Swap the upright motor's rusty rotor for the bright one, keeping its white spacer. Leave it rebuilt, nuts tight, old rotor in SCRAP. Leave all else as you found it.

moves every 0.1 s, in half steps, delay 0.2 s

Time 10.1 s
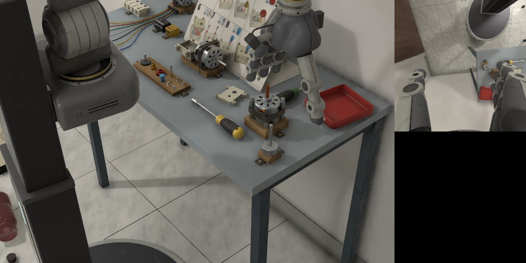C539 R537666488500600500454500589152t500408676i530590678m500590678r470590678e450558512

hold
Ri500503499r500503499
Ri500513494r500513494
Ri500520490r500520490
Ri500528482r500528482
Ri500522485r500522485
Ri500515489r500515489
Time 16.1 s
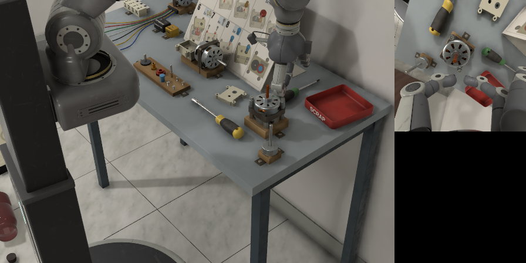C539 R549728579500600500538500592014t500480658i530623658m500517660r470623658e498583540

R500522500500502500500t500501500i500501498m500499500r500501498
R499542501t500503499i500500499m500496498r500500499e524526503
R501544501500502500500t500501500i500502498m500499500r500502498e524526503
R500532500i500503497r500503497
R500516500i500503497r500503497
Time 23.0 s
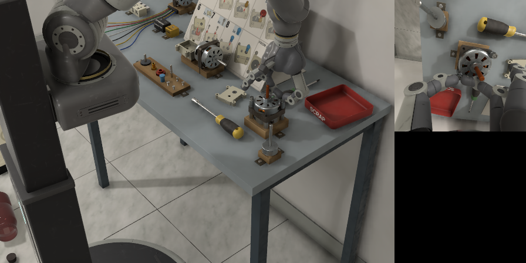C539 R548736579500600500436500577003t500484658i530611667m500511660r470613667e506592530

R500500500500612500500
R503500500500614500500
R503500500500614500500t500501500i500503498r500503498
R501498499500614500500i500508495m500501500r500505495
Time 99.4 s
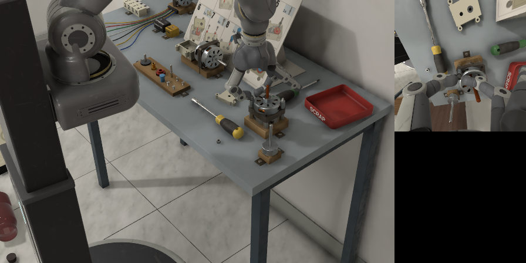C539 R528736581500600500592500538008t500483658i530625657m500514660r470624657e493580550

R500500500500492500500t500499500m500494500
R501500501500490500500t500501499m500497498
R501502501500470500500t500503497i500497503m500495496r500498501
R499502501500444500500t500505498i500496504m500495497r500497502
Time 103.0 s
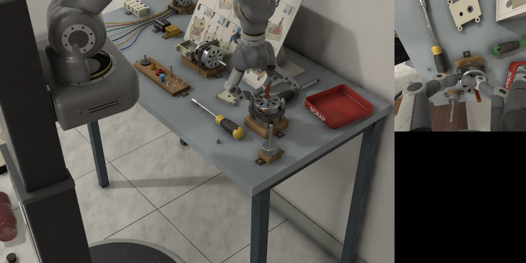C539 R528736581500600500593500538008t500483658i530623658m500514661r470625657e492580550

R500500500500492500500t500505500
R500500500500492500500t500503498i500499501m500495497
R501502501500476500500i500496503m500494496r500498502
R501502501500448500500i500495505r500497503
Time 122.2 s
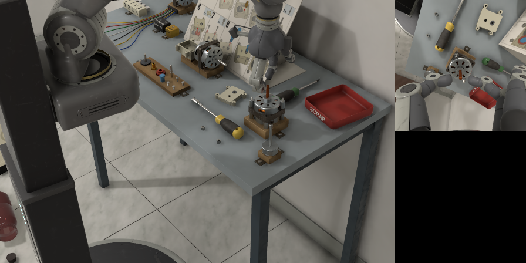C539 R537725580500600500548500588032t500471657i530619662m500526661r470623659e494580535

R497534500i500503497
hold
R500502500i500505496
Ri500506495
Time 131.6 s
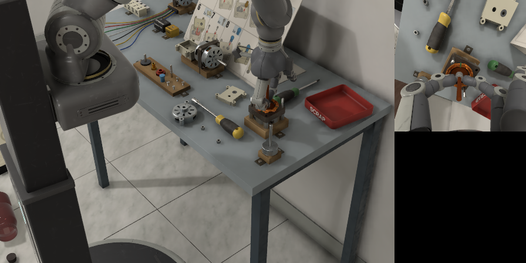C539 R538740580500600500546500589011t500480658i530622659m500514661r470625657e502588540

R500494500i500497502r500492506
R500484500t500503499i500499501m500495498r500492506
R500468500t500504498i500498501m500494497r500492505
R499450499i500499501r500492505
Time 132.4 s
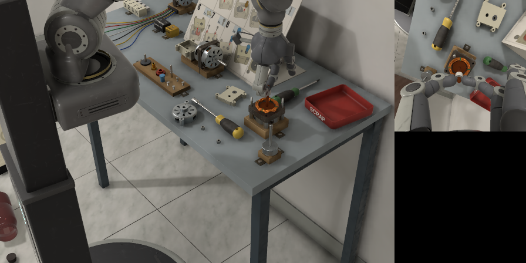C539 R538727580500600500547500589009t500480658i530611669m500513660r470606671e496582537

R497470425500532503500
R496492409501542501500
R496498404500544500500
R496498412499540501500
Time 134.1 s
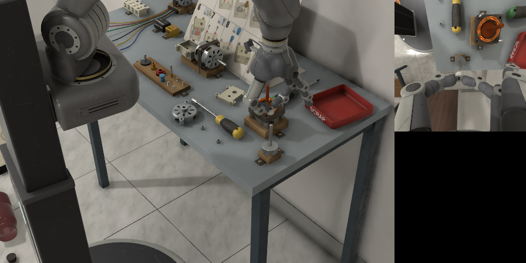C539 R537722547500600500584500554009t500480658i530605672m500513660r470598675e485572522

R500522500e515514505
R500516500e511508503
R500516500e510508502
R499516499e510508502
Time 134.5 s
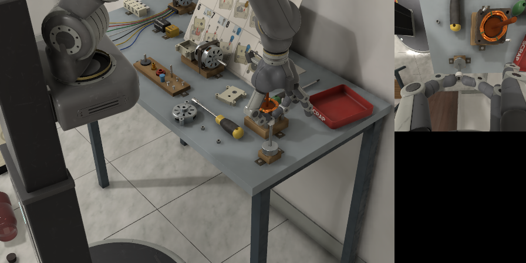C539 R538729546500600500584500554009t500480658i530605672m500513660r470598675e490577523

R500508500e506504503
R500502500e501502501
hold
hold
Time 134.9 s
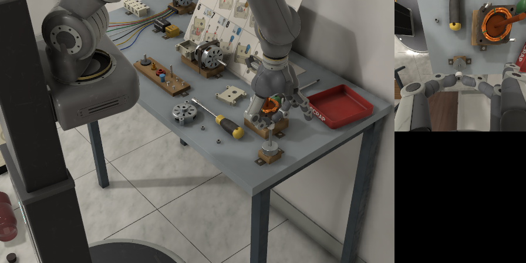C539 R538732546500600500584500554009t500480658i530605672m500513660r470598675e492578523

R500514500
R500530500
R500542500
R500546500
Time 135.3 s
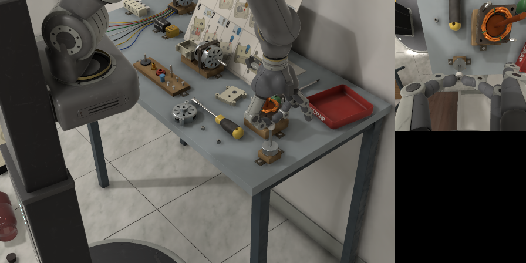C539 R537733546500600500584500554009t500480658i530605672m500513660r470598675e493579524

R499544501
R500536500
R500526500
R499520499
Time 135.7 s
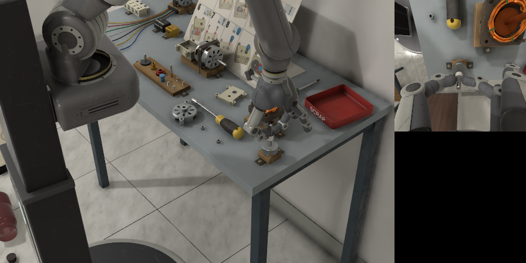C539 R538743546500600500584500554009t500480658i530605672m500513660r470598675e499585526

hold
R500502500
R500500500
hold
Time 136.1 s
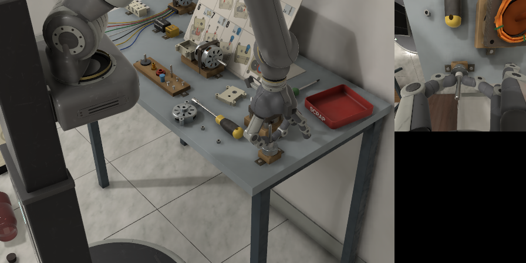C539 R537747546500600500584500554009t500480658i530605672m500513660r470598675e502588527

Ri500502499m500496498r500499500
Rt500501499i500501500m500498499
Rt500499500m500501500r500501500
Rt500497500m500502500r500501500
Rt500496500m500504500
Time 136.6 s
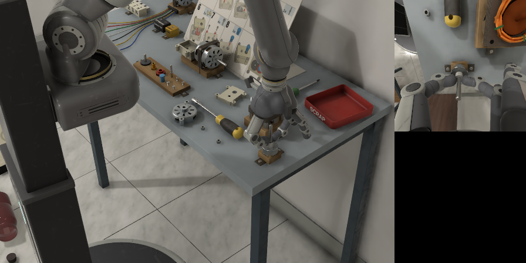C539 R538747546500600500584500554009t500480658i530606672m500513660r470597676e502588527

Rt500496500i500505497m500507500r500506497
Rt500498500i500508495r500514491
Ri500514490r500519487
Ri500509493r500518487
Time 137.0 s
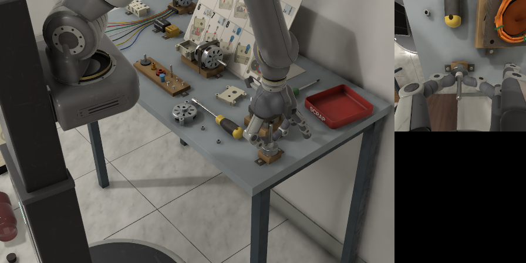C539 R537747546500600500584500554016t500477658i530605672m500516660r470599675e502588527

Rt500501500r500514490
Ri500505496r500509493
Ri500506495
R500496500
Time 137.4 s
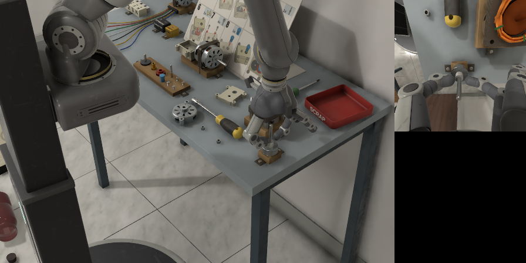C539 R537747546500600500584500554020t500477658i530614666m500520660r470620661e502588527

R500480500i500505496r500501499
R500460500i500505496
R500438500i500505496
R498424504499502499500i500505495e453452486
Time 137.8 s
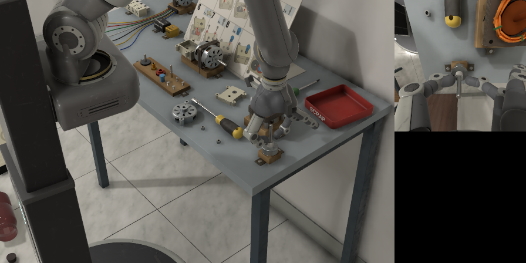C539 R538746546500600500584500554020t500477658i530617664m500520660r470624658e501587527

R500426530490502492500i500504496e451452520
R500440557479500486500e459462559
R501462575473498482500i500503497e472478582
R503476578473498479500e486492589
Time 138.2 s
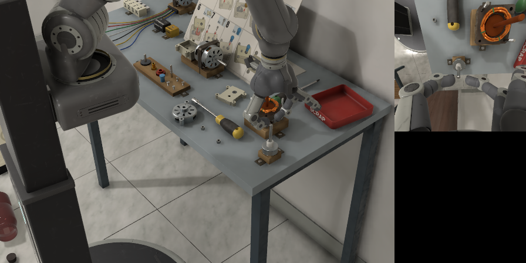C539 R538731548503600498585499553020t500477658i530621661m500520660r470624657e491577526

R503484581471500477500e494506589
R503482592466498474500i500503497e504520591
R503492592469498474500e513532591
R502520568477498480500i500503497
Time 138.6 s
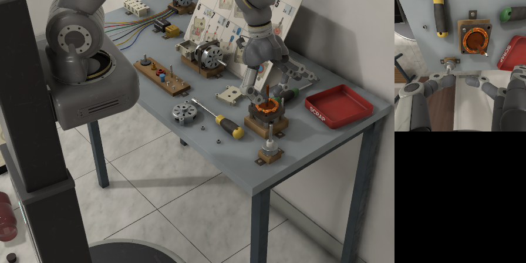C539 R538724564518596478584497554020t500477658i530619662m500520660r470624657e487574544

R501542534485498489500i500506495
R501544513
R500532503
R497516500
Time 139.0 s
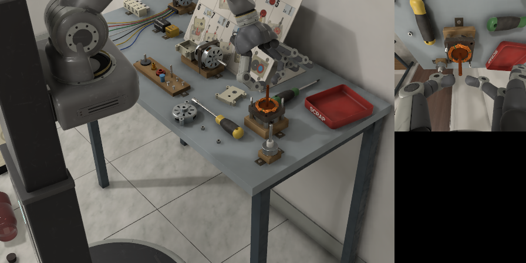C539 R539727579531587461583496556020t500477658i530618663m500520660r470625657e491582561

hold
hold
hold
Rt500505500m500495500
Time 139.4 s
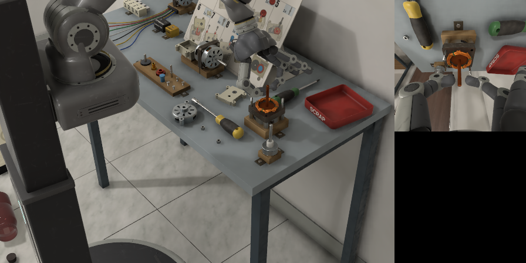C539 R539731579531587461583495556020t500477658i530624657m500520660r470625657e493585564

hold
Rm500495500
Rt500504500m500495500
Rm500495500
Rt500503500m500495500
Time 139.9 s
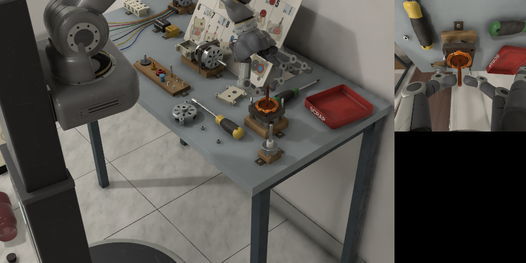C539 R539731579531587461583495556011t500481658i530624657m500516660r470625657e493585564

Rt500504500m500495500
Rt500501499m500498499
Rt500505496i500497502m500490494r500495504
Rt500509493i500494505m500483488r500493506
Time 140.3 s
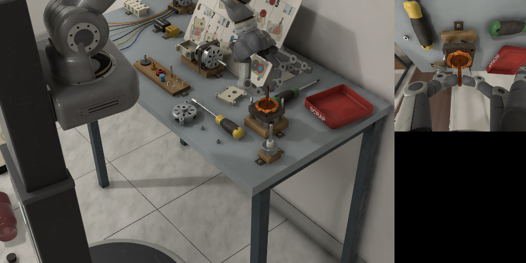C539 R539731579531587461583495556004t500484658i530624657m500512661r470625657e493585564

R500498500t500511492i500492507m500481487r500493506
R500492500t500512493i500492506m500481488r500492506
R500482500i500492506r500492506
R500468500i500492506m500482489r500492506
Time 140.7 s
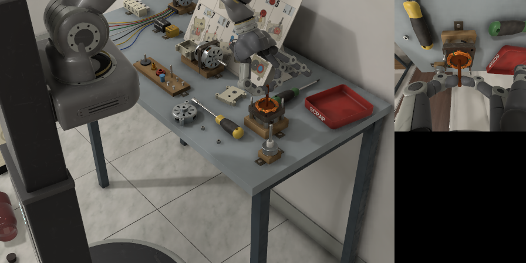C539 R539731579531587461583495556002t500485657i530618662m500510659r470618663e493585564

R500450500i500492505r500492505
R500430500i500492505r500492505
R500414500r500492505
R503404500500502500500i500494503r500492505
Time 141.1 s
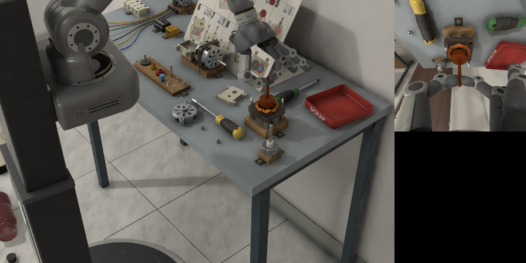C539 R539723579531587461583495556001t500485657i530608670m500510659r470608670e489581561

R517412504504506502500i500494503
R546440509514518506500
R573478515521530511500i500495502r500499500e540520469
R587520518526534511500i500495502e569546475
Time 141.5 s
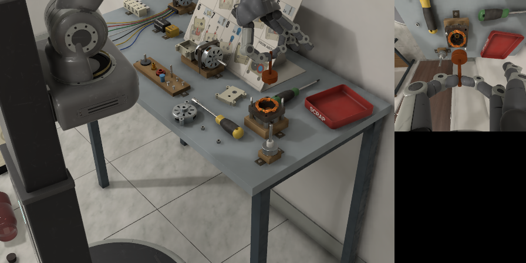C539 R541703580530588463584494553001t500485657i530601674m500510659r470600675e479571555

R590546519529536509500e579558480
R587552518529536506500i500497501r500498501e576564480
R587552518530536503500e571566477
R587556518530536500500e565566473
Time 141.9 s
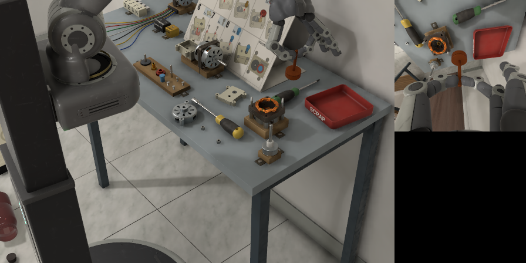C539 R559708584514596475596493528001t500485657i530596676m500510659r470599675e491579549

R586556517531534499500
R584556518531534496500
R580552517530534494500
R569548516526530493500
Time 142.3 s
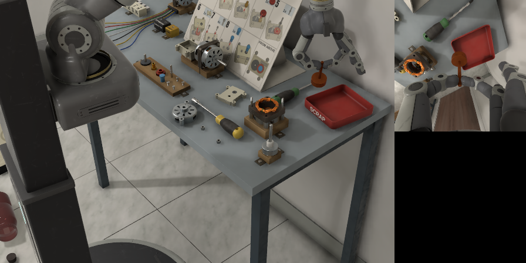C539 R578721588508599493600492500001t500485657i530594676m500510659r470597676e506594544

R553544511520524492500
R531538507513514494500
R514530504507506496500
R503516500
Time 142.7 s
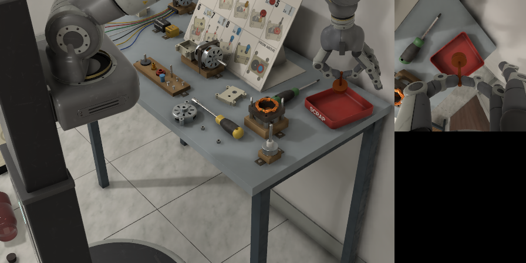C539 R592731592512599507597490478001t500485657i530594676m500510659r470597676e514607541

hold
hold
hold
R499514499503500497500
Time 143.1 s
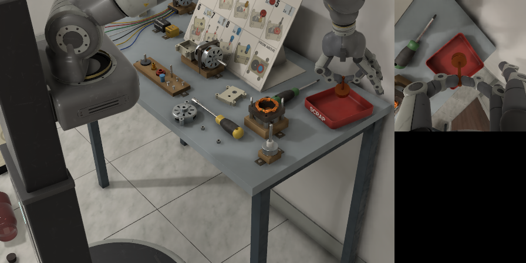C539 R593734592513599509597489477001t500485657i530594676m500510659r470597676e516610541

R499530496507500496500
R499534496509500498500
R499530496509500498500
R496528490516500494500
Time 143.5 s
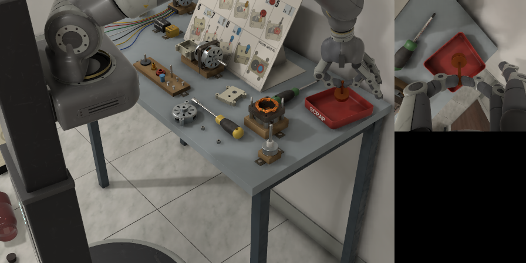C539 R592737592514598511597489477001t500485657i530594676m500510659r470597676e516611539

R494530484526500493500
R492524480533500492500
R494518478536500489500
R492518483536500489500
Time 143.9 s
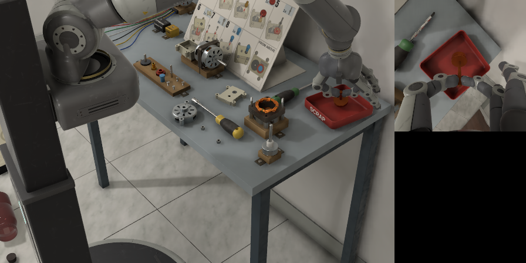C539 R592745590518595526596488475001t500485657i530594676m500510659r470597676e518614531

R494518484532500490500
R496516487527500491500
R496514490523500493500
R497510494517500495500
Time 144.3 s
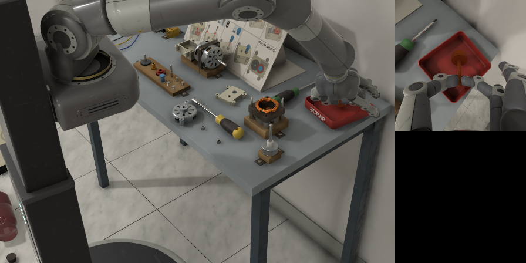C539 R591748586525585547595487472001t500485657i530594676m500510659r470597676e518622508

R499506499511500498500
R500502500
hold
hold
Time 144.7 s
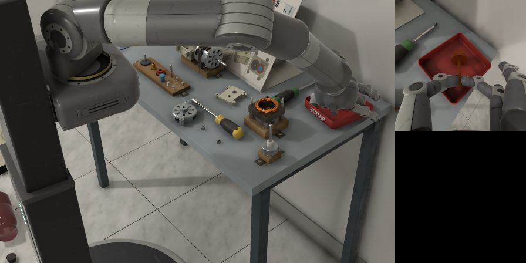C539 R590749585528578556595487470001t500485657i530594676m500510659r470597676e516632495

R500502500t500506497m500490495
Rt500500499m500499500
Rt500498500m500501500
Rt500497500m500502500
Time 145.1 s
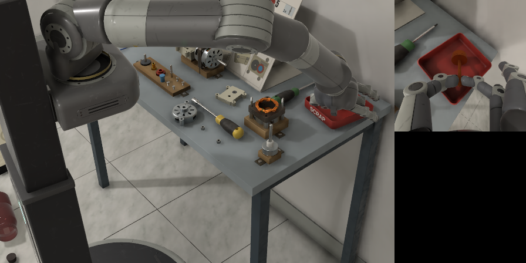C539 R590750585528578556595487470002t500485657i530594676m500510659r470597676e516633494

Rt500496500m500503500
Rt500493501i500509496m500508500r500508496
Ri500516491m500508500r500516490
Rt500497501i500517491r500516490
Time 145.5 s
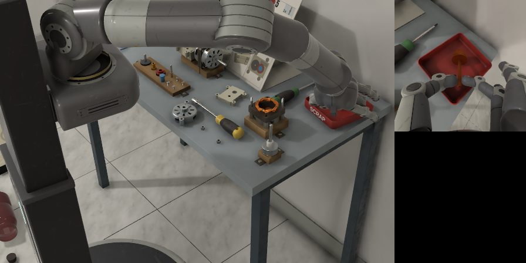C539 R590750585528578556595487470007t500482657i530594676m500513659r470597676e516633494

Ri500516490r500515490
Ri500513491m500500501r500514490
Ri500512491m500500501r500510492
Ri500509493r500507494
